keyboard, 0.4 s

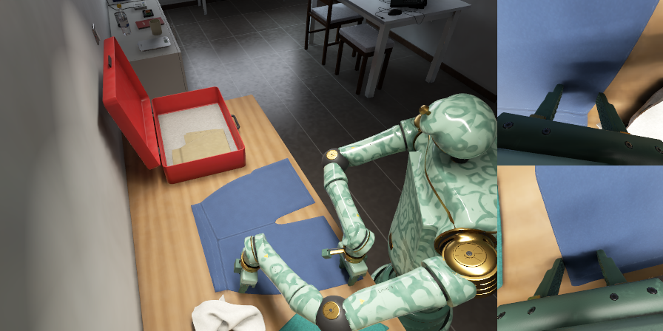R 284 1066 562, 0 100 0, -24 0 97, 55. L -66 1064 544, -26 96 1, -1 1 -100, 55. Base. Camera 1080, -3 70 72, 100 4 0

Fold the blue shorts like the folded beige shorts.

R> w4 x14 L> w3 x10
